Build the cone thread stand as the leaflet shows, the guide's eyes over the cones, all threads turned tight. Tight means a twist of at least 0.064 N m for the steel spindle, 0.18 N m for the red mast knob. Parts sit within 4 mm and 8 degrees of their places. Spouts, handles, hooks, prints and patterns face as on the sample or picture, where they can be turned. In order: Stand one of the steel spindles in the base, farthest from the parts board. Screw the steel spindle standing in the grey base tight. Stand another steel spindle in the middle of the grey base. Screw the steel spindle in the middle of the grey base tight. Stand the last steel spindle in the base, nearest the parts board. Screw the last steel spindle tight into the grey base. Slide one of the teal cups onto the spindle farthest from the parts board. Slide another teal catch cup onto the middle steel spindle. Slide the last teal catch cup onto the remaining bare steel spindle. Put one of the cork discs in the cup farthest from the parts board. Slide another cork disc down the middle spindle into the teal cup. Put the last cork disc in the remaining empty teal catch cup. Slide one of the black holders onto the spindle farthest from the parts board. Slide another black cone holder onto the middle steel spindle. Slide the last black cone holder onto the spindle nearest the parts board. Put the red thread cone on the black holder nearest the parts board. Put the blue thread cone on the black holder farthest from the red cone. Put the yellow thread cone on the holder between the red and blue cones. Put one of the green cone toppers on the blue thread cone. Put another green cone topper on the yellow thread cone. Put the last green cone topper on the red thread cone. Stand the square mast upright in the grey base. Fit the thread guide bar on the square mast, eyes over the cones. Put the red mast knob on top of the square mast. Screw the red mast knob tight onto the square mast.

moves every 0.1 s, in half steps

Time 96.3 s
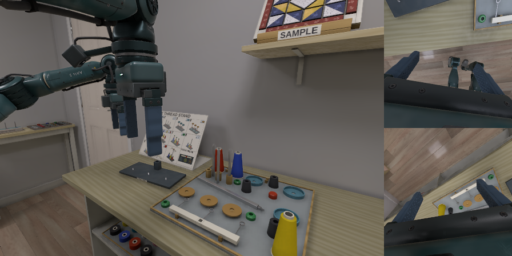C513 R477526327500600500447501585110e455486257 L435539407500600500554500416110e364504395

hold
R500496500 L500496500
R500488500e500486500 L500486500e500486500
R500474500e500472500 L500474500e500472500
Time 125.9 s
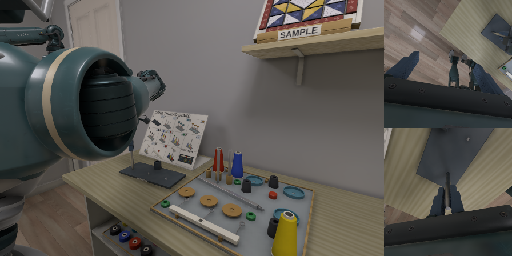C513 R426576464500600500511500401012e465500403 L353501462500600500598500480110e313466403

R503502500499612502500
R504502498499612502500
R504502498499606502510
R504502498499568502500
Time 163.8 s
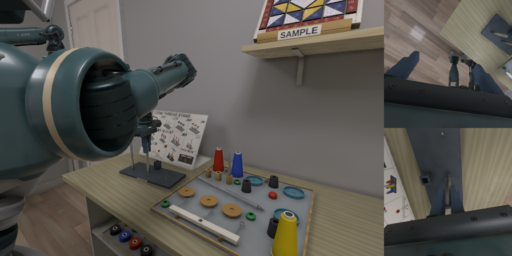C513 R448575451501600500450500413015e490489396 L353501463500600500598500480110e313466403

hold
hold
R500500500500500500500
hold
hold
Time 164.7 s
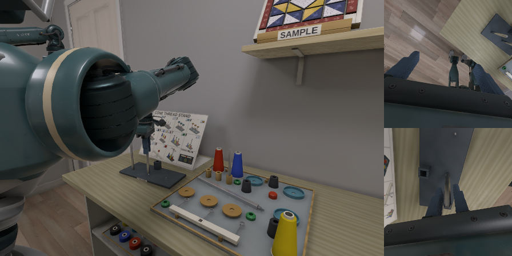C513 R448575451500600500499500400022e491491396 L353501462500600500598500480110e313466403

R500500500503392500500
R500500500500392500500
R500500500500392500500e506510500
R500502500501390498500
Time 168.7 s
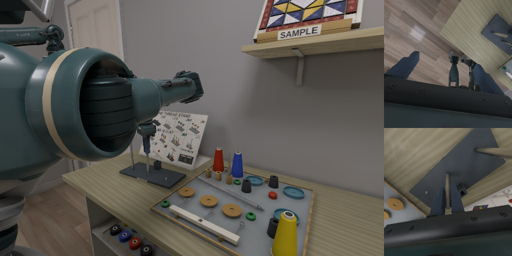C513 R448575451501600500456500590012e496502396 L353501463500600500598500480110e313466403

R503500500500610503500
R503502500500610503500
R504502498500610503500
R504502498500608503500
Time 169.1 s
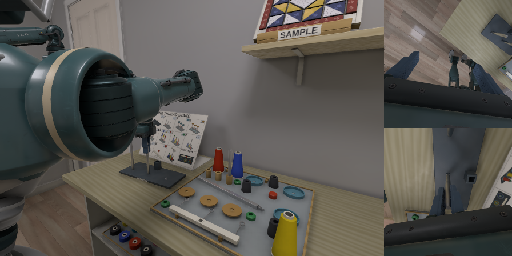C513 R448575451501600500535500594012e495501396 L353501463500600500598500480110e313466403

R503502497500608503500e501488498
R503502497500610503500
R503502497499610502500
R503502497499608502500
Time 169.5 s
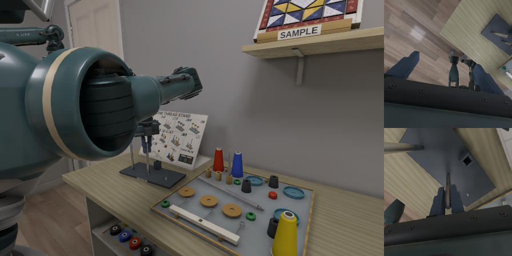C513 R448575451500600500592499539012e495499396 L353501463500600500598500480110e313466403

R501502496499608502500
R501502496499610502500
R501502496499610502500e496484499
R500502494499608502500
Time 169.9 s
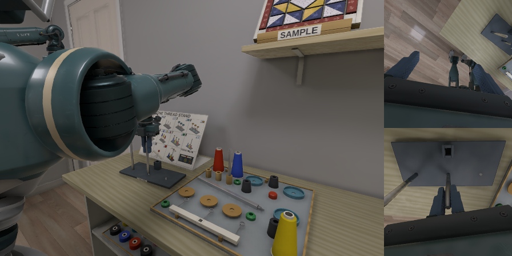C513 R448575451501600500592499461012e494496396 L353501463500600500598500480110e313466403

R500502494499608502500
R500502494499608502500
R498502496499608502500
R498502496500608503500
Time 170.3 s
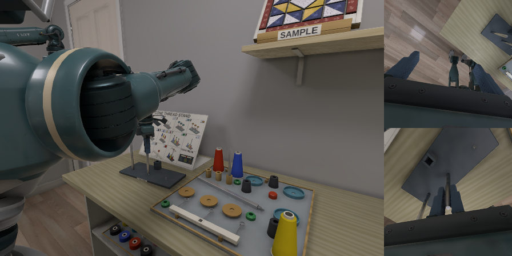C513 R448575451501600500535500406012e493494396 L353501462500600500598500480110e313466403

R498502496500608503500
R497502497500610503500
R497502497500610503500e490480499
R497502497500602503510
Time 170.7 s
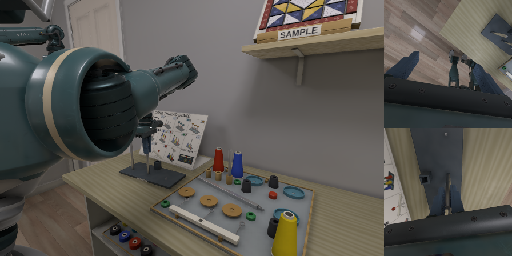C513 R448575451501600500457500410013e491490396 L354501462500600500598500480110e313466403

R497502497500562503500
R500500500502522501500
hold
R500500500500500500500
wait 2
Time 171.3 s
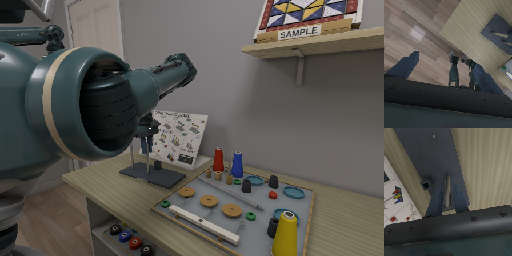C513 R448576450501600500441501420022e490489396 L353501462500600500598500480110e313466403

R499500502500456500500
R500500500500410500500
R500500500500392500500
R500500500500392500500
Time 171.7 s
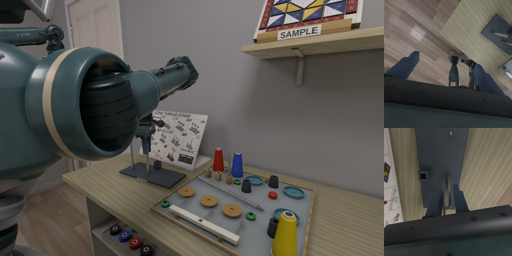C513 R448576450500600500489500401022e492492396 L353501462500600500598500480110e313466403

R502500501501392498500
R502500501503390500500
R500500500500390500500
R500500500500392500500
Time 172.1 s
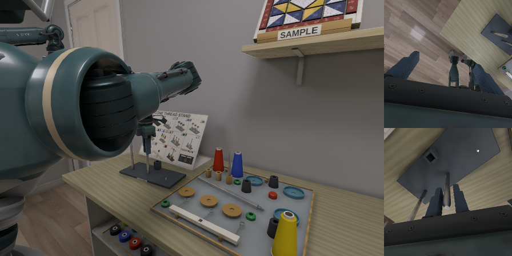C513 R448576450500600500565500424022e494495396 L353501462500600500598500480110e313466403

R500500500501392498500
R500500500501392498500e503506500
R500500500500392500500
R500500500500390500500
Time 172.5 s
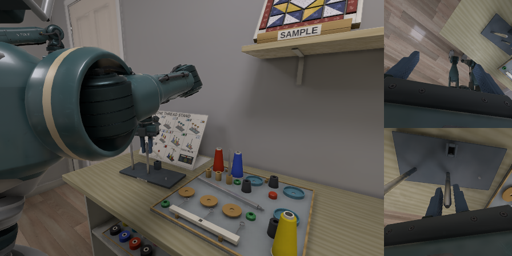C513 R448576450500600500600500493022e494497396 L353501462500600500598500480110e313466403

R502500501500390500500
R500500500500392500500
R500500500503392500500
R500500500501390498500
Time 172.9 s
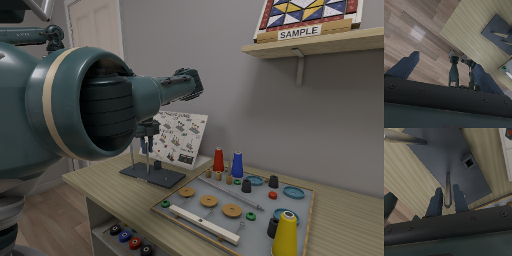C513 R448576451500600500574500568022e496500396 L353501462500600500598500480110e313466403

R500500500500390500500e500502500
R500502500500392500500
R500500500500392500500
R501500498500392500500
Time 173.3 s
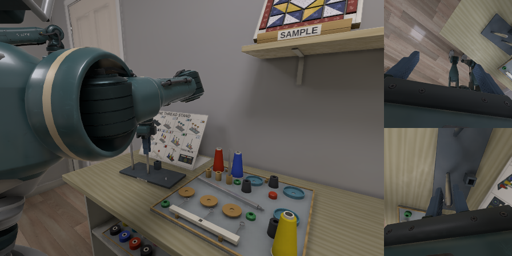C513 R448576450500600500501500600022e496501396 L353501462500600500598500480110e313466403

R500500500500392500500
R500500500501392498500
R500500500501390498500
R500500500500390500500
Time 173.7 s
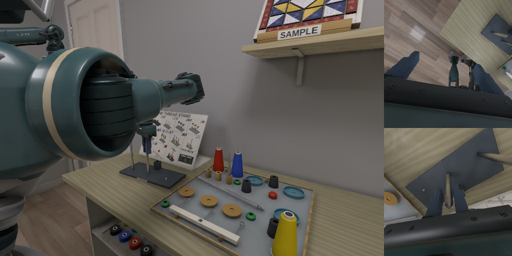C513 R448576450501600500429500570022e497503396 L353501462500600500598500480110e313466403

R500500500500392500500e499502502
R500500500500392500500
R500500500501390498500
R500500500501398498500
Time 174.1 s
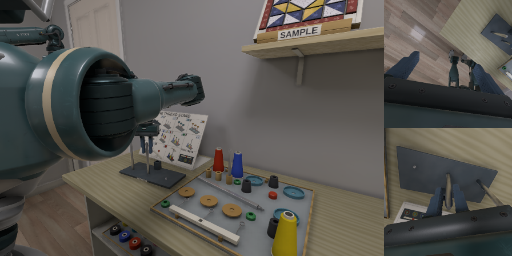C513 R448576450501600500400501496022e497504396 L353501462500600500598500480110e313466403

R500500500500436500500
hold
hold
R500500500500500500478
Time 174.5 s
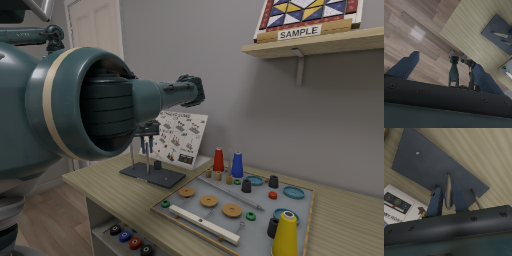C513 R448576450500600500405500469022e497505396 L353501462500600500598500480110e313466403

hold
hold
hold
R502500501500508500500
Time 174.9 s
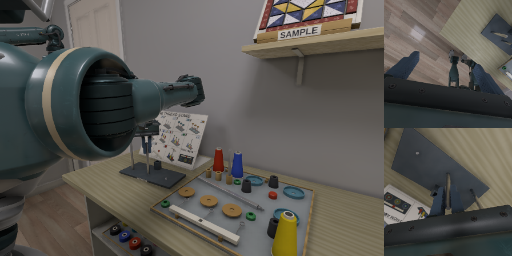C513 R448576450500600500405500468012e497505396 L353501462500600500598500480110e313466403

R500500500500546500500
R500500500500586500500
R502500501499604502500e496488502
R502500501499608502500
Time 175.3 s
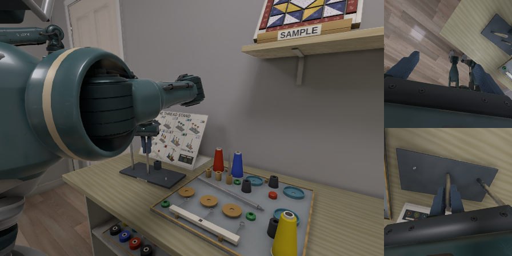C513 R448576450501600500402501520012e497504396 L353501462500600500598500480110e313466403

R502500501499610502500
R503500500499610502500
R503500500500608503500
R503500500500608503500
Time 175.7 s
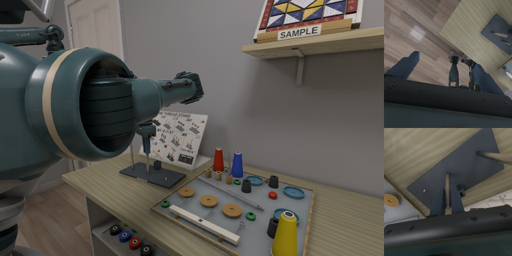C513 R448576451501600500447500585012e496502396 L353501463500600500598500480110e313466403

R503500500500610503500
R503500500500610503500
R504500498500610503500
R504500498500610503500e501486498
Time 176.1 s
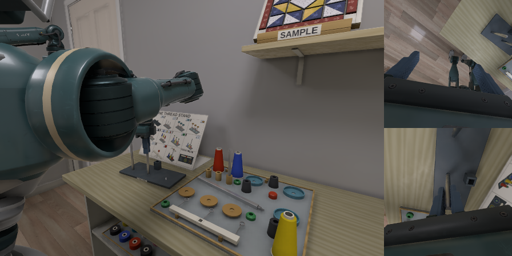C513 R448576451501600500525500597012e496501396 L353501463500600500598500480110e313466403

R504500498499608502500
R503500497500608500500
R504500495500610500500
R504500495499610502500
